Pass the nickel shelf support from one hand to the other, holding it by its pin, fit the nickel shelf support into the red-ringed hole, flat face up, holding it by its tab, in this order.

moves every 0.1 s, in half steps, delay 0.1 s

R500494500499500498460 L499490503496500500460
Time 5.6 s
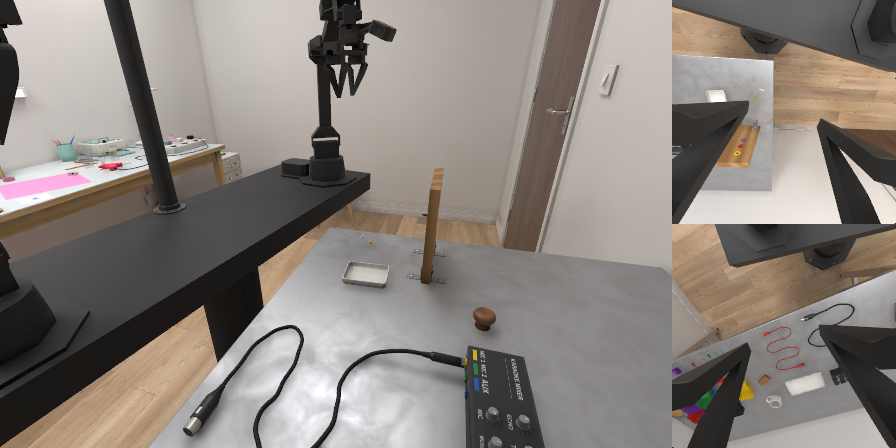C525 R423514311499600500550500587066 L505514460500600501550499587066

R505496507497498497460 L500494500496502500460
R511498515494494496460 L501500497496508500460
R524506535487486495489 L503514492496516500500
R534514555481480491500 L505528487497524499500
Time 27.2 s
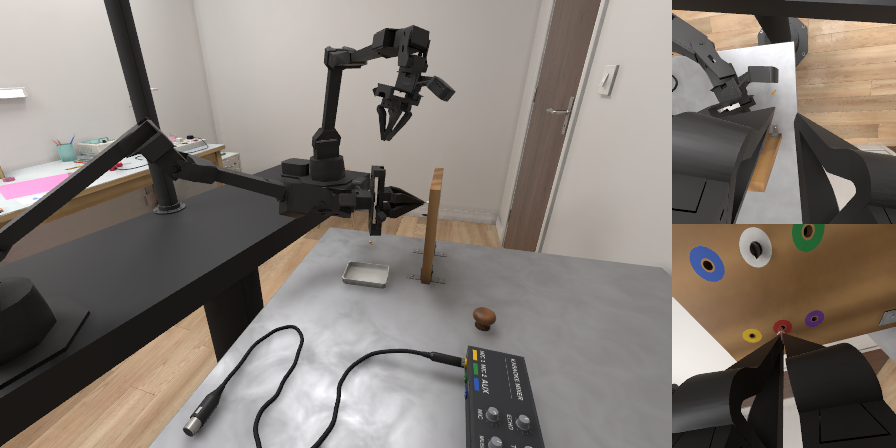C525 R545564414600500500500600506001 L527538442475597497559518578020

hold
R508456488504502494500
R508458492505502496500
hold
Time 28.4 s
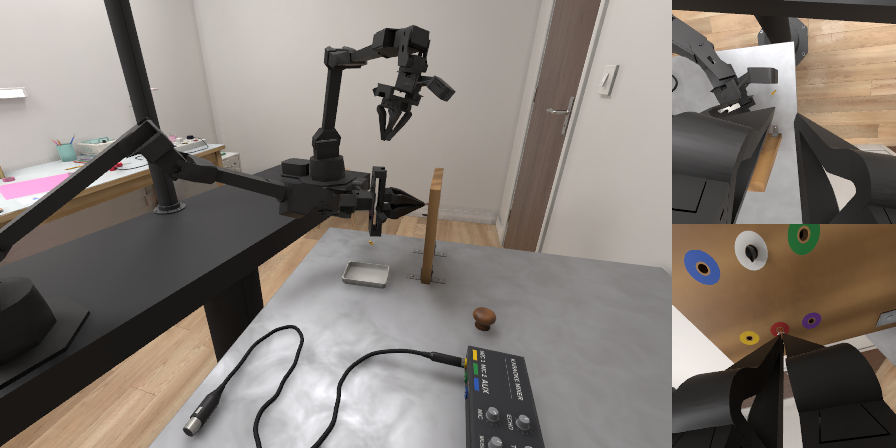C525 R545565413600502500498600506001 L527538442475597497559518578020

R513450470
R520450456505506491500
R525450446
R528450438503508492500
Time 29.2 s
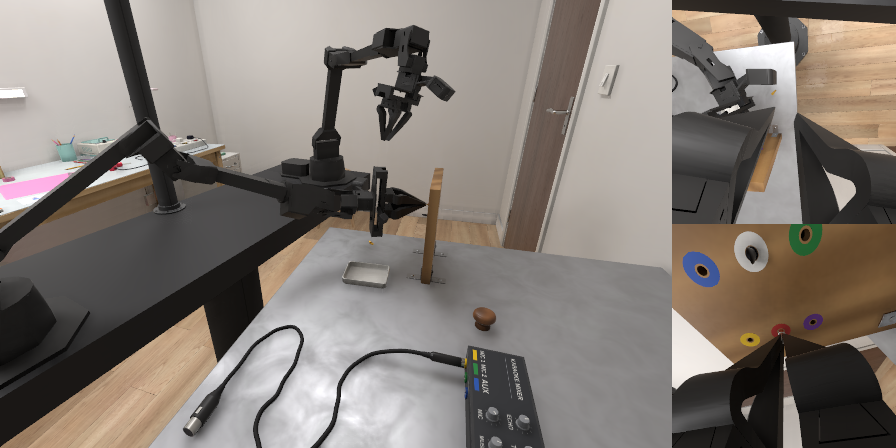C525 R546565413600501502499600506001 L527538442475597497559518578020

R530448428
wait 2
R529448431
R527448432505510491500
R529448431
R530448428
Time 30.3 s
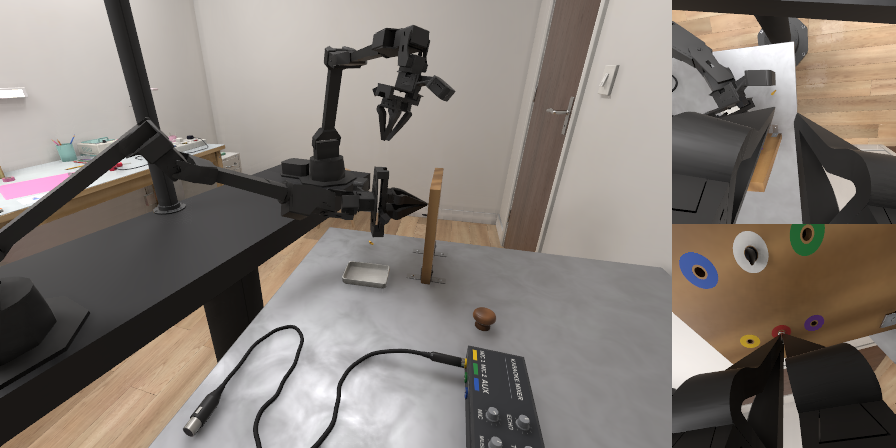C525 R547565413600501504499600507001 L527538442475597497559518578020

R537450414
R538450405
R540448400504516489500
R540448396
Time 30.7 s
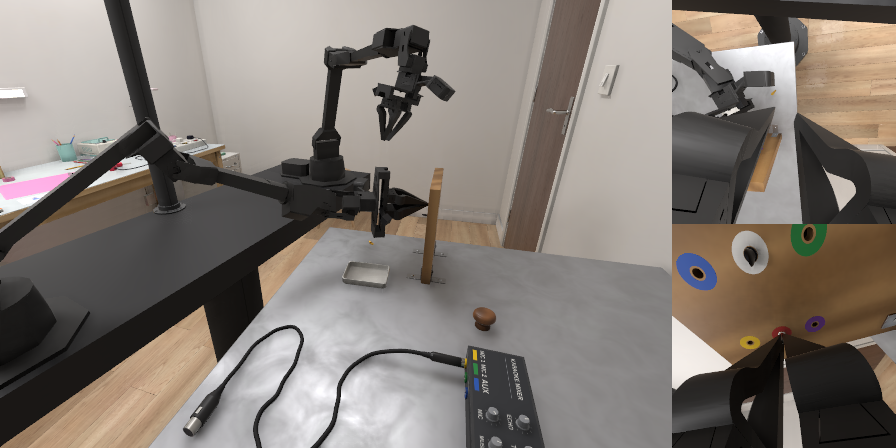C525 R547565413600501505499600507001 L527538442475597497559518578020

R542448395
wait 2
R527450432503512492500
R514452468503504492500
R507452495501500493500
R498454516501498493500
R497454519501496493500
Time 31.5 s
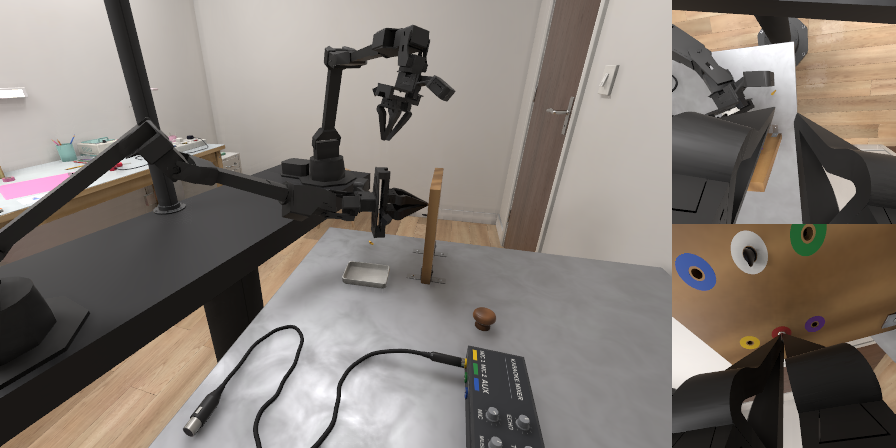C525 R547565413600501505499600506001 L527538442475597497559518578020

R496454521
hold
R497454519
R500454511504498494500
R502452504
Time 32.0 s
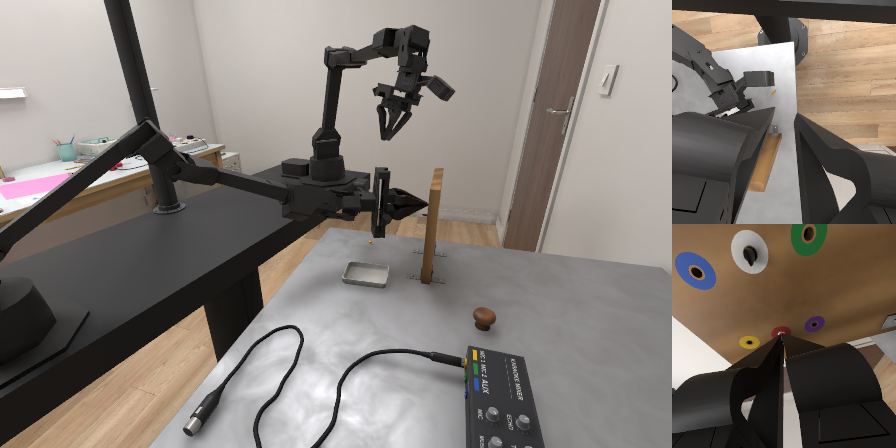C525 R547565413600501505499600506001 L527538442475597497559518578020

R503452503503500492500
hold
hold
R503452503505500491517
hold
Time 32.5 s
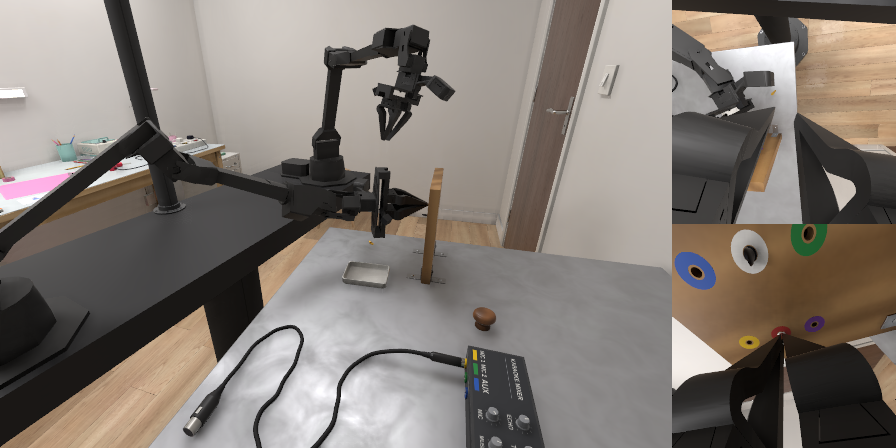C525 R547565413600501505499600506002 L527538442475597497559518578020

hold
hold
R503452501503500492500
L500472504
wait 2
R489444505505500491500
R473436507506500489500
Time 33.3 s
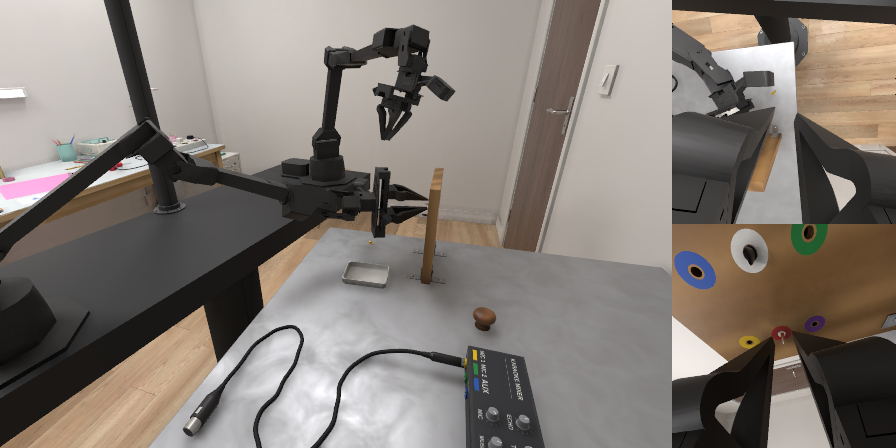C525 R546566413600501505498600506018 L527538442475597497559518578020

R446430512
R425418519
R410414523
R405418523
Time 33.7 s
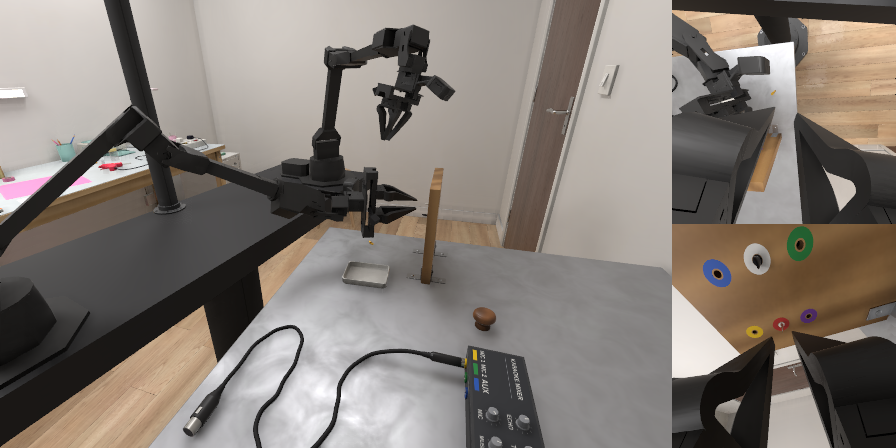C525 R535563414600500505500600507018 L527538442475597497559518578020

R420424517
R441428510
R467436503
hold
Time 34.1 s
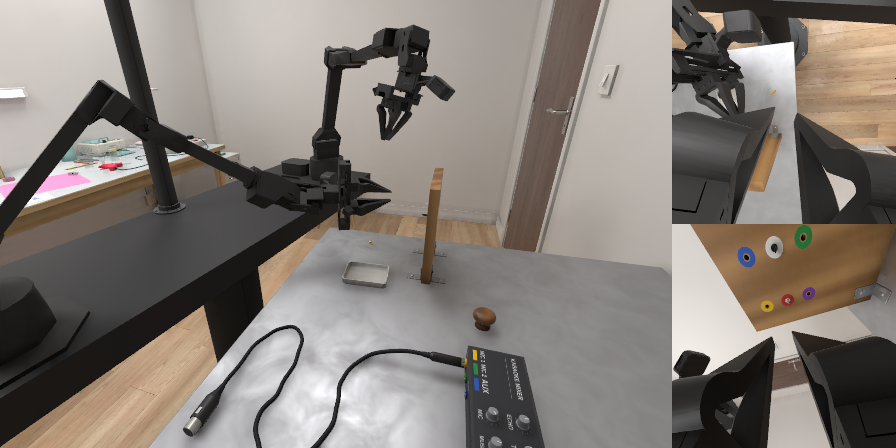C525 R526560416600499506500600506018 L527538442475597497559518578020

hold
hold
hold
R498446501508500492500
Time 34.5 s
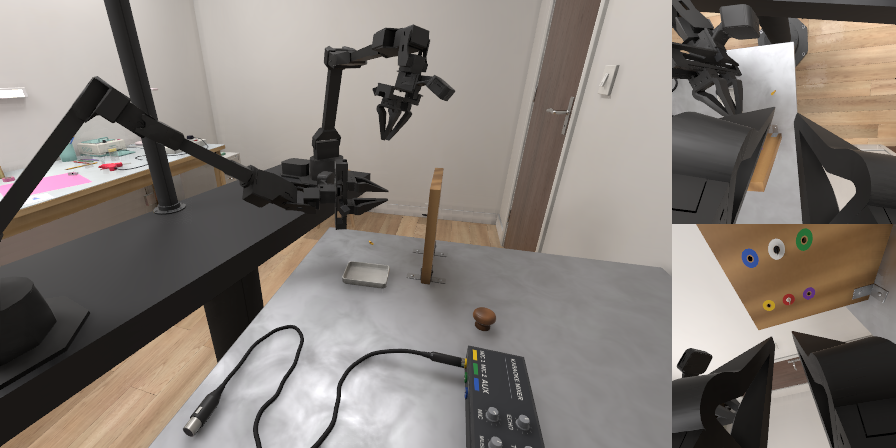C525 R526560416600500505500600506018 L527538442475597497559518578020

hold
hold
hold
hold
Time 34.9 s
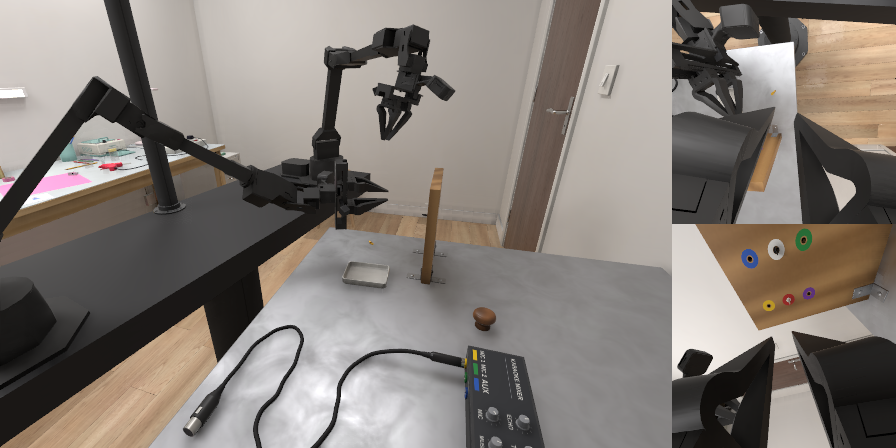C525 R526560416600500505500600507018 L527538442475597497559518578020

hold
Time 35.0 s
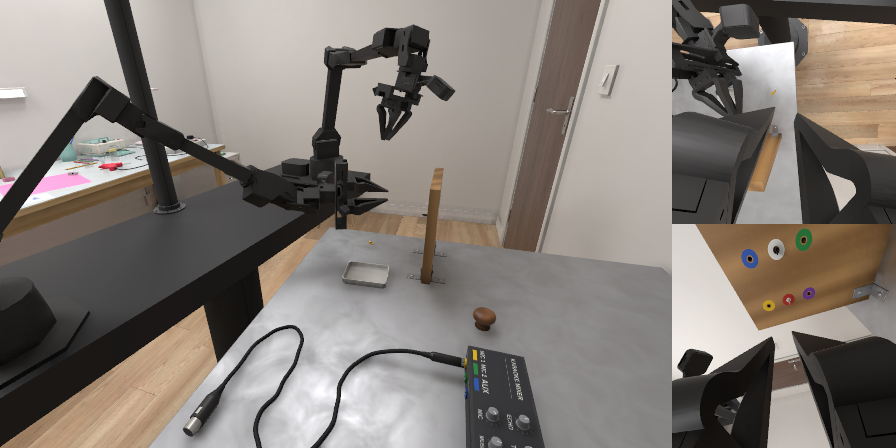C525 R526560416600500505500600507018 L527538442475597497559518578020

hold
hold
R498446501
done
